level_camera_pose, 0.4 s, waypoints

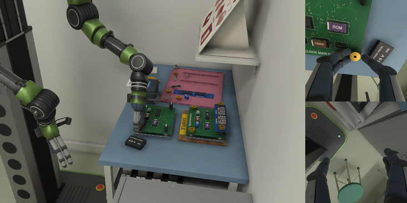R -333 720 815, 23 96 -17, 59 -28 -75, 126, tips 0 -75 146, 12 74 147, -12 74 147. L -46 658 933, -1 100 0, -12 -1 -99, 24, tips 0 21 145, 12 -20 147, -12 -20 147. Base. Camera 1503, 1 51 86, 100 -2 0
R417680454523596483559472425126t500500500i500500500m500500500 L488665483499600500488499401024t500500500i500500500m500500500 B500500500

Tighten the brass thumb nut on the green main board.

L489665483500600499489499401020t500497500i500503500m500503500
